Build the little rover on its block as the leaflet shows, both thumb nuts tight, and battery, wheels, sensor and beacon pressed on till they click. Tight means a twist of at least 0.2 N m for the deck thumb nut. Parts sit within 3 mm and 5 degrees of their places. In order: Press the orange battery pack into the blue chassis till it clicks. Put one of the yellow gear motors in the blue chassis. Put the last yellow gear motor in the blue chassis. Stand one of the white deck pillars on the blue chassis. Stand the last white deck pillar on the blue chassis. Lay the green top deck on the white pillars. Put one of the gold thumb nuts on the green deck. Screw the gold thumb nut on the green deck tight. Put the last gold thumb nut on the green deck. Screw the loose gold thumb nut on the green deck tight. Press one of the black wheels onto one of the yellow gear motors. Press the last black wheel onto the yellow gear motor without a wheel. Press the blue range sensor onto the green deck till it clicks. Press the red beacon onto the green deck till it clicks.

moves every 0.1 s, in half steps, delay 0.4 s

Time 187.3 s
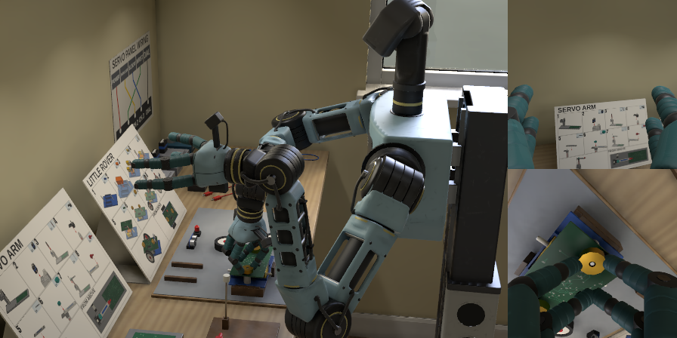C522 R495726663490598515417500445017t517483630i519517630m481505626r481496626e527665726 L460624569407507537537497593111t519566631i519434631m481434631r481566631e530694553

R507498503500540500500t502531482i499455466m500469475
Ri499455465
Ri499455465
Ri498455465
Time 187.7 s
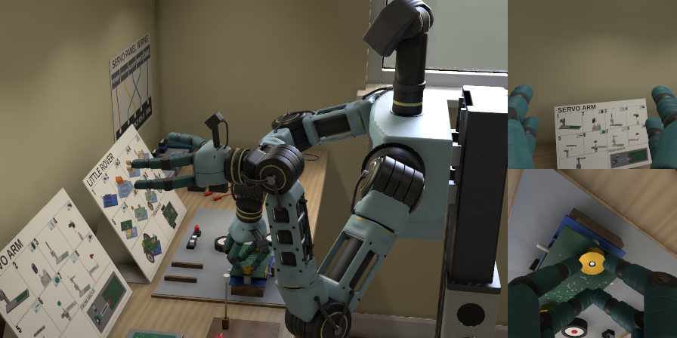C522 R496725663492598517408500461017t517483630i519517630m481505626r481496626e527666725 L460624569407507537537497593111t519566631i519434631m481434631r481566631e530694553

Ri498455465
Ri498455465
R504498502500514500500i498455465
R507498503500534500500i498455465
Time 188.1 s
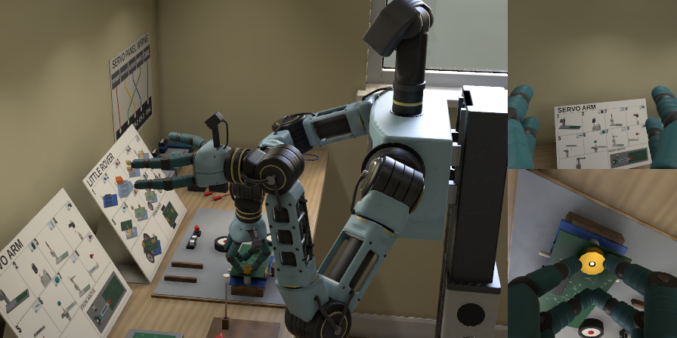C522 R496725663495598518404500473018t518483630i519517630m481505626r481496626e527668725 L460624569407507537537497593111t519566631i519434631m481434631r481566631e530694553

R508498501500542500500i498455465
Ri498455465
Ri498455465
R503498500500506500500i498455465
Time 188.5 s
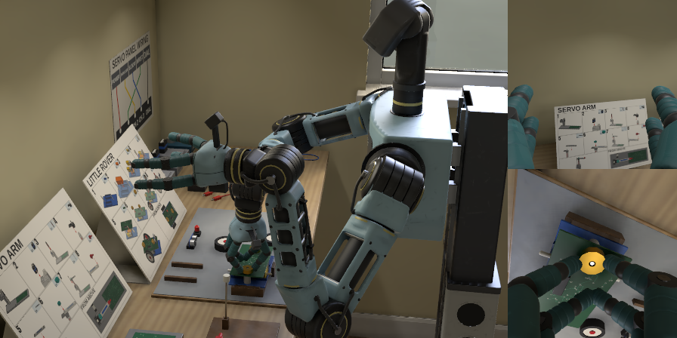C522 R496725663495598518403500476018t518483630i519517630m481505626r481496626e527668725 L460624569407507537537497593111t519566631i519434631m481434631r481566631e530694553

Ri498455465
Ri498455465
Rt501525488i498463477m500475483r500524483
Rt500509497i499486495m500491495r500509495
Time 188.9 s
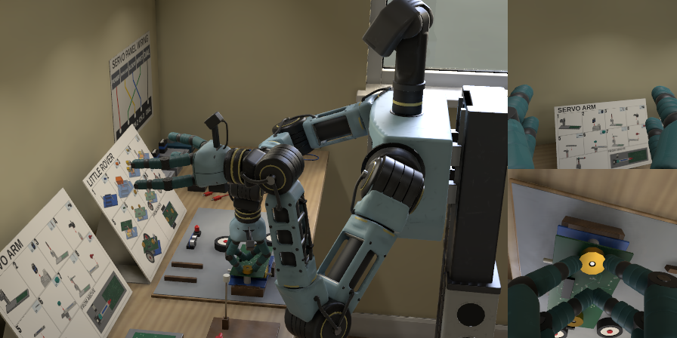C522 R497725663498598519400500491018t518483630i519517630m481505626r481496626e527669724 L460624569407507537537497593111t519566631i519434631m481434631r481566631e530694553

Rt500499500i500501500m500501500r500499500
Rt500497500i500503500m500503500r500497500
Rt500495500i500505500m500505500r500496500
Rt501492501i500507500m500513503r500487503
Rt501492501m500514504r500485504
Rt500497501m500513504r500486504
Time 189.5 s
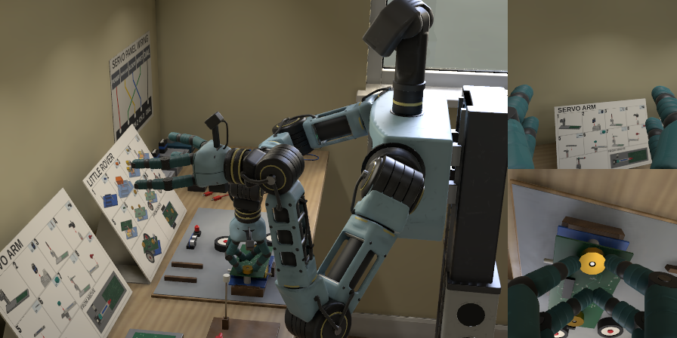C522 R497725663498598519400500492023t518481630i519520631m481508627r481493626e527669724 L460624569407507537537497593111t519566631i519434631m481434631r481566631e530694553

Ri500501500m500509502r500490502
Rt500501500r500494501
hold
Rr500498501
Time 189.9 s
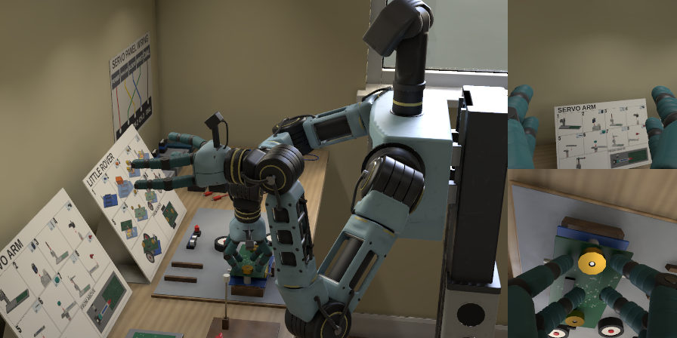C522 R497725663499598519400500492037t519473631i519526631m481520630r481480630e527669724 L460624569407507537537497593111t519566631i519434631m481434631r481566631e530694553

hold
hold
hold
hold
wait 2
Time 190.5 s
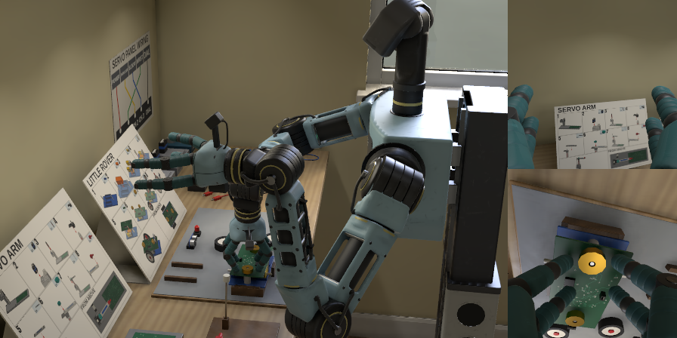C522 R497725663499598519400500492036t519474631i519526631m481525631r481474631e527669724 L460624569407507537537497593111t519566631i519434631m481434631r481566631e530694553

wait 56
R501474502
R502448506497500500500t500494500i500506500m500507501r500494500e491468511
R496434522484504499500t500482500i500518500m500519501r500482500e504462544
R489438544466506497500i500518500r500482500
R482464571444510497500t500488500
R476490595429512496500
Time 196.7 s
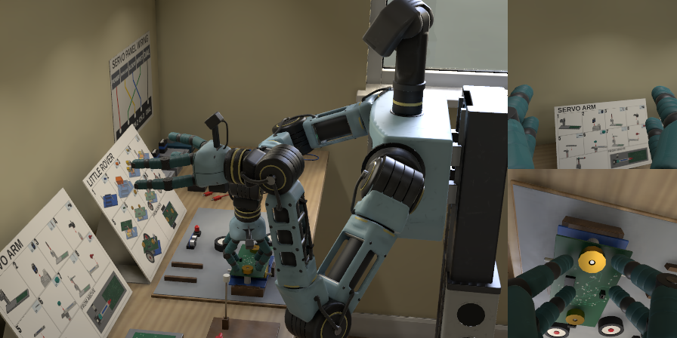C522 R497724663499598519400500492036t519474631i519526631m481525631r481474631e527669724 L460624569407507537537497593111t519566631i519434631m481434631r481566631e530694553

R474510609418514499500
R473516614415516501500
R472520617415516504500
R472522617416516505500
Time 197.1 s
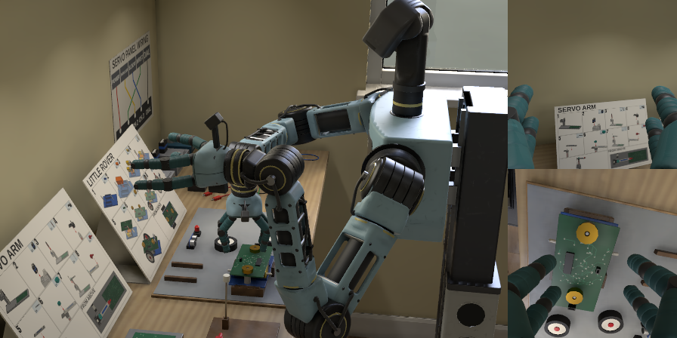C522 R495715670500600499400500495070t519457631i519543631m481542632r481457631e530664734 L460624569407507537537497593111t519566631i519434631m481434631r481566631e529694553

R472526620414516507500
R472528620415516508500
R472532620415518511500
R474536616418518511500
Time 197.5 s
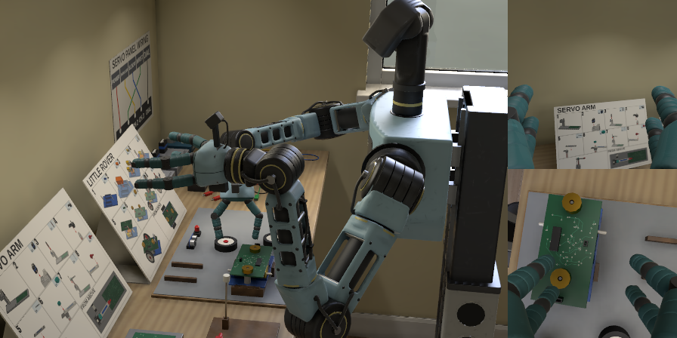C522 R490718689499586448400501504072t519456631i519544631m481544632r481456631e556669757 L460624569407507537537497593111t519566631i519434631m481434631r481566631e529694553

R479540595430516512500
R486542571446512511500
R495532538469506507500
R500520514
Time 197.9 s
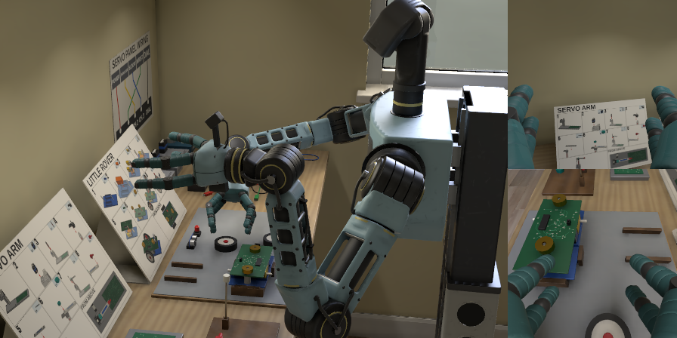C522 R485722707490553416401501512072t519456631i519544631m481544632r481456631e565675757 L460624569407507537537497593111t519566631i519434631m481434631r481566631e529694553

hold
hold
R502500499500500500500
R502500499
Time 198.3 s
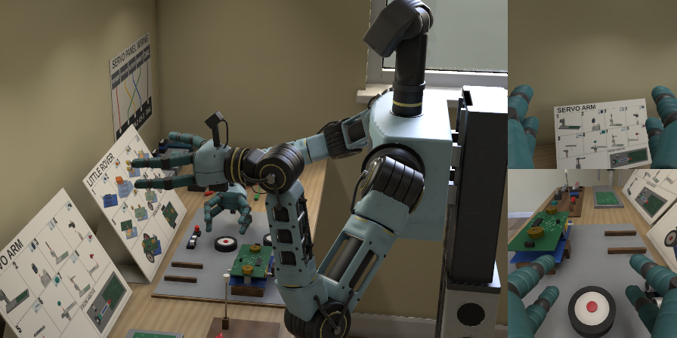C522 R482727716484532407401500517072t519456631i519544631m481544632r481456631e562681753 L460624569407507537537497593111t519566631i519434631m481434631r481566631e529694553

hold
R502508496
R502524496
R502538496
R503546498500502500500
R502538496
